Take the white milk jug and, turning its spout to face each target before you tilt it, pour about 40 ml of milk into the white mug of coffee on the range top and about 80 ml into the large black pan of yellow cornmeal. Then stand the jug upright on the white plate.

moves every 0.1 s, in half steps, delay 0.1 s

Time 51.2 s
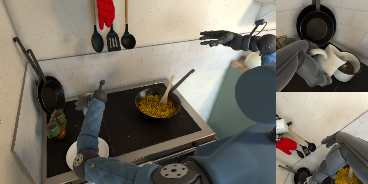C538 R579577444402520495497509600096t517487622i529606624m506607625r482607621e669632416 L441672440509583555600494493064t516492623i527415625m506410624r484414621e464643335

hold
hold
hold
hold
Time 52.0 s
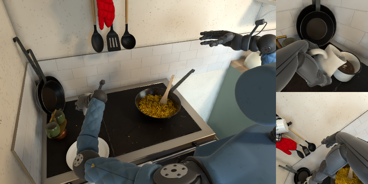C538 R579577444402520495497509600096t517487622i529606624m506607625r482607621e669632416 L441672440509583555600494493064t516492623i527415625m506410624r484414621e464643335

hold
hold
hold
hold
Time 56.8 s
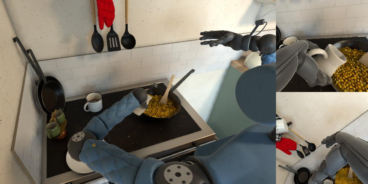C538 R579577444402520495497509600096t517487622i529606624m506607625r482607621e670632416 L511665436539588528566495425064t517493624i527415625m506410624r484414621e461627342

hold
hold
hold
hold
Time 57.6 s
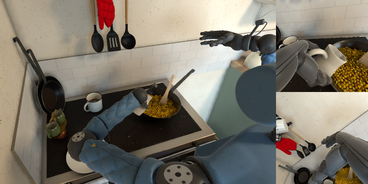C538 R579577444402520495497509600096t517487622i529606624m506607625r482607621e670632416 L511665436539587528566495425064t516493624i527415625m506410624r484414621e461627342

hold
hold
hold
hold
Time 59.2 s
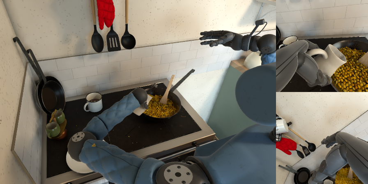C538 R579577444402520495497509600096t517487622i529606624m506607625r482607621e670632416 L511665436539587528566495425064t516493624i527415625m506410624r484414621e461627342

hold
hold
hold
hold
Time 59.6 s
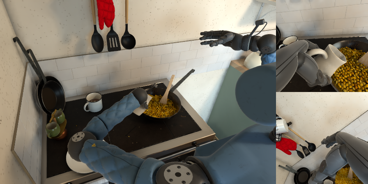C538 R579577444402520495497509600096t517487622i529606624m506607625r482607621e670632416 L511665436539587528566495425064t516493624i527415625m506410624r484414621e461627342

hold
hold
L501504503489500511500
L502506505481500520500e516474535
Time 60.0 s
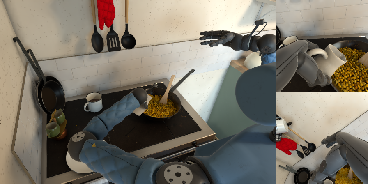C538 R579577443402520495497509600096t517487622i529606624m506607625r482607621e670632416 L511665436537589526566494425064t516493624i527415625m506410624r484414621e462626343

L504504506481502520500
L502502505486502514500
L502500505489500511500
L502500505490500513500
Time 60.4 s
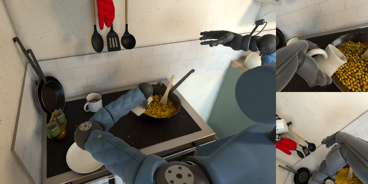C538 R579577444402520495497509600096t517487622i529606624m506607625r482607621e669632416 L512666436526595515566493425064t516493624i527415625m506410624r484414621e466623350

L502500505490500513500
L502502505489500511500
L502502505489500511500
L504500506489500511500
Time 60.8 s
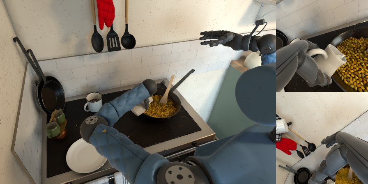C538 R579577444402520495497509600096t517487622i529606624m506607625r482607621e669632416 L512666437517598507567494426064t516493624i527415625m506410624r484414621e470621355

L502500505492500510500
L500500504494500508500
L498500504496500505500
L501498503
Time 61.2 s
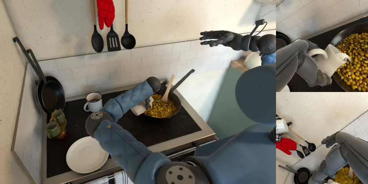C538 R579577444402520495497509600096t517487622i529606624m506607625r482607621e669632416 L513667437511599502567494426064t516493624i527415625m506410624r484414621e473619358

L501500503497500501500
hold
L498500504498500504500
Lt502459491
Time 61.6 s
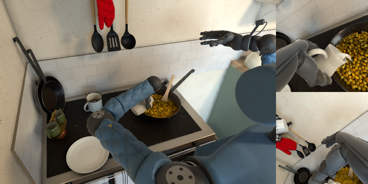C538 R579577444402520495497509600096t517487622i529606624m506607625r482607621e669632416 L513666437510600501567494426064t516493624i527415625m506410624r484414621e474619359

L499500502497500501500
L499502502497500501500
L501500503497500503500
L501500503497500503500
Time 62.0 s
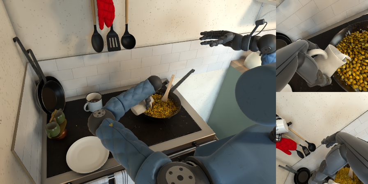C538 R579577444402520495497509600096t517487622i529606624m506607625r482607621e669632416 L513667437508600499567494426063t515492623i527415625m506410624r484414621e475619360

L500500504497500503500
hold
L499500502499500502500
hold
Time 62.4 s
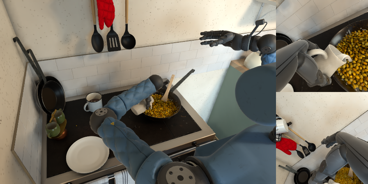C538 R579577444402520495497509600096t517487622i529606624m506607625r482607621e669632416 L513667438507600498567494426063t515492623i527415625m506410624r484414621e476618360

hold
Lt505459491
hold
hold
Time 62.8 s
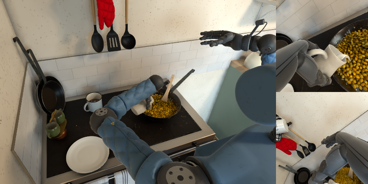C538 R579577444402520495497509600096t517487622i529606624m506607625r482607621e669632416 L513667438506600498567494426063t516492623i527415625m506410624r484414621e476618360

hold
hold
L498502504497500501500
L498502504497500503500
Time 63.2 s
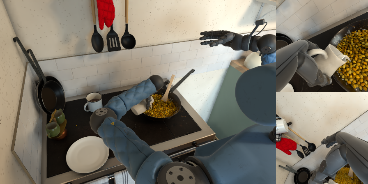C538 R579577444402520495497509600096t517487622i529606624m506607625r482607621e669632416 L513667438506600497567494426064t516493624i527415625m506410624r484414621e476618361

hold
L499500502499500502500
L499500502497500503500
L500500504
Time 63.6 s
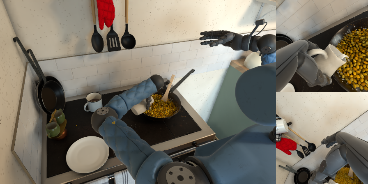C538 R579577444402520495497509600096t517487622i529606624m506607625r482607621e669632416 L513667438504600496567494426064t516493624i527415625m506410624r484414621e476618361

L500500504499500502500
L498500504499500502500
hold
hold
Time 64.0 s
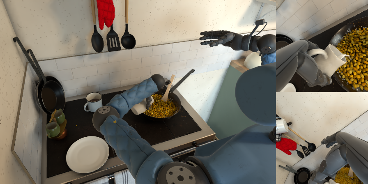C538 R579577444402520495497509600096t517487622i529606624m506607625r482607621e669632416 L513667438503600495568494427064t516493624i527415625m506410624r484414621e478618362

L499500502501500498500
L496498498506500492500
L493498495512500486500
L488500493519500480500e458510461
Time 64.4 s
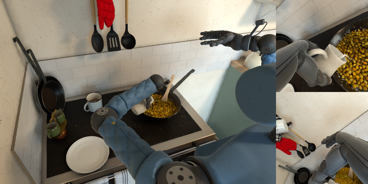C538 R580577444402520495497509600096t517487622i529606624m506607625r482607621e669632416 L513666438509600500567494426064t516493624i527415625m506410624r484414621e474619359

L488500493523500475500e452516450
L490498494524500473500e455520447
L492498494524500473500e458520446
L491496496524500473500
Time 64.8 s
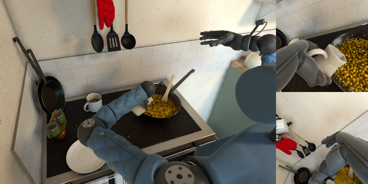C538 R579577444402520495497509600096t517487622i529606624m506607625r482607621e670632416 L512666436528594518566495425064t516493624i527415625m506410624r484414621e465623348

L491496496524500473500
L493492497524500473500
L494492498524500473500
L496490498524500473500
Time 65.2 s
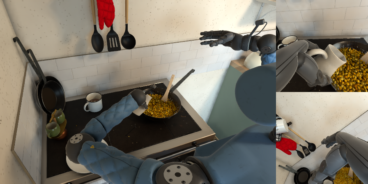C538 R579577444402520495497509600096t517487622i529606624m506607625r482607621e669632416 L511664436546582534565495424063t516493624i527415625m506410624r484414621e459629337

L496490498524500473500
L496494500524500473500
L499500502524500473500e491526459
L500504504524498473500
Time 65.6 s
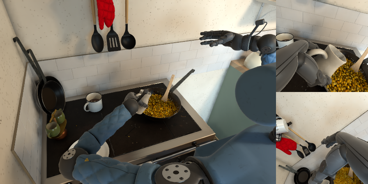C538 R579577443402520495497509600096t517487622i529606624m506607625r482607621e669632416 L511662436561563548564496423063t516493623i527415625m506410624r484414621e456635328

L500506504524498473500
L502506505524500473500
L504506506523500475500
L505506504520500478500
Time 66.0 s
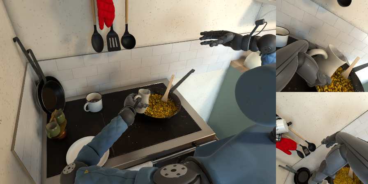C538 R579577444402520495497509600096t517487622i529606624m506607625r482607621e669632416 L512662437571539558564498423063t516493623i527415625m506410624r484414621e459645322

L502506505516500483500
hold
hold
L499500502500500500500
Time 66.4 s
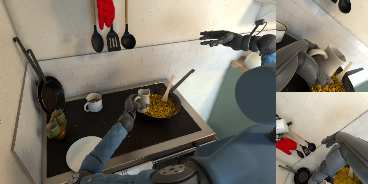C538 R579577444402520495497509600096t517487622i529606624m506607625r482607621e669632416 L513662438574530560564498423063t516493623i527415625m506410624r484414621e461650320

hold
hold
hold
hold
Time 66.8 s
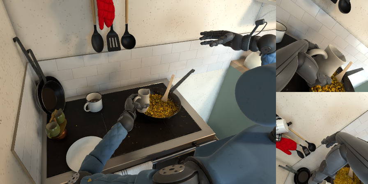C538 R579577444402520495497509600096t517487622i529606624m506607625r482607621e669632416 L513662437574529560563498423063t516493623i527415625m506410624r484414621e461650320

hold
hold
hold
hold
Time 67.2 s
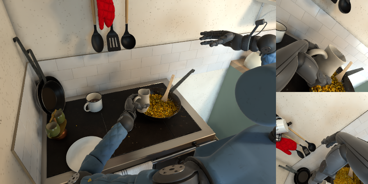C538 R579577444402520495497509600096t517487622i529606624m506607625r482607621e669632416 L513662437574530560563498423063t516493623i527415625m506410624r484414621e461650320

hold
hold
hold
hold
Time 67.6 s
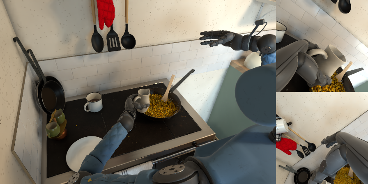C538 R579577444402520495497509600096t517487622i529606624m506607625r482607621e669632416 L513662437574530560563498423063t516493623i527415625m506410624r484414621e461650320

hold
hold
hold
hold
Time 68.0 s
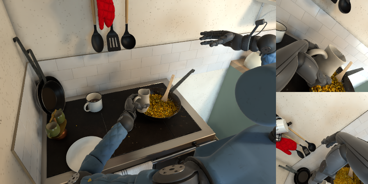C538 R579577444402520495497509600096t517487622i529606624m506607625r482607621e669632416 L513662437574530560563498423063t516493623i527415625m506410624r484414621e461650320

hold
hold
hold
hold
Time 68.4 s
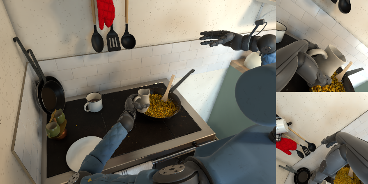C538 R579577444402520495497509600096t517487622i529606624m506607625r482607621e669632416 L513662437574530560563498423063t516493623i527415625m506410624r484414621e461650320

hold
hold
hold
hold
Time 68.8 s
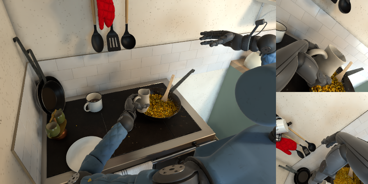C538 R579577444402520495497509600096t517487622i529606624m506607625r482607621e669632416 L513662437574530560563498423063t516493623i527415625m506410624r484414621e461650320

hold
hold
hold
L496500500
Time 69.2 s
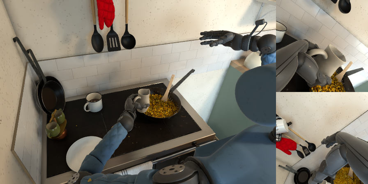C538 R579577444402520495497509600096t517487622i529606624m506607625r482607621e669632416 L513662437574530560563498423063t516493623i527415625m506410624r484414621e461650320

L484494487500496500500
L468490472501492498500
L455488457501488498500e483494441
L446488447503482499500e484494428
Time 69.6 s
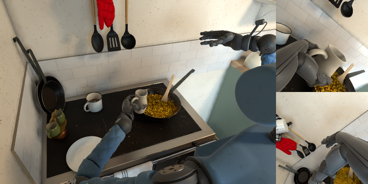C538 R579577444402520495497509600096t517487622i529606624m506607625r482607621e669632416 L506660431571529565568498427063t516493623i527415625m506410624r484414621e459650312

L438490440503476499500
L433496433501472498500
L429500431503468499500
L431506432503466499500e506498414
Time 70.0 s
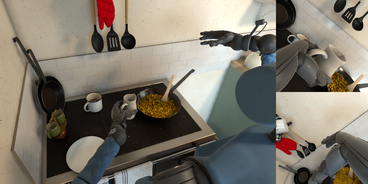C538 R579577443402520495497509600096t517487622i529606624m506607625r482607621e669632416 L491658417556527578582499442063t516493623i527415625m506410624r484414621e458650294

L433510433503466499500e513502417
L432514435503466497500e532522414
L432520435503468497500e553540414
L430524434503468499500e570550416
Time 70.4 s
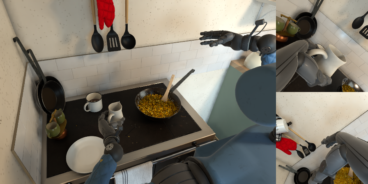C538 R579577444402520495497509600096t517487622i529606624m506607625r482607621e669632416 L476661402535525590593499464063t516493623i527415625m506410624r484414621e464654277

L430532434503472499500e572542422
L431538437501476498500t506459491
L432544439500486500500e557512435
L434550444500494500500e556510443
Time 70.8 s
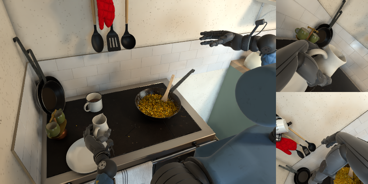C538 R579577443402520495497509600096t517487622i529606624m506607625r482607621e669632416 L460668388520524595598499480064t517493624i527415625m506410624r484414621e477660262

L443554450e546508456
L455552462500498500500e536508470
L471548477
L484542487
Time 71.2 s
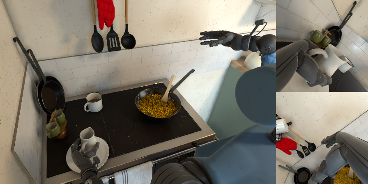C538 R579577443402520495497509600096t517487622i529606624m506607625r482607621e669632416 L450680378518523595598499481064t517493624i527415625m506410624r484414621e485662256

L492528494
L496516500
L497508501
Lt503459491
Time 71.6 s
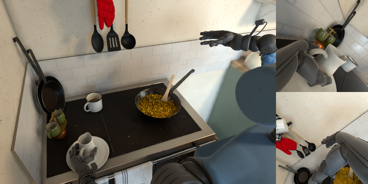C538 R579577443402520495497509600096t517487622i529606624m506607625r482607621e669632416 L449683377518523596598499481064t517493624i527415625m506410624r484414621e488664256

hold
hold
hold
hold
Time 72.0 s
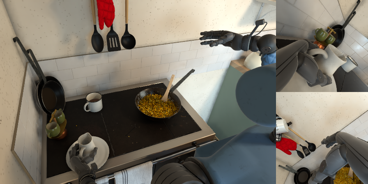C538 R579577443402520495497509600096t517487622i529606624m506607625r482607621e669632416 L449683377518523596598499482064t517493624i527415625m506410624r484414621e488664256

hold
hold
hold
hold
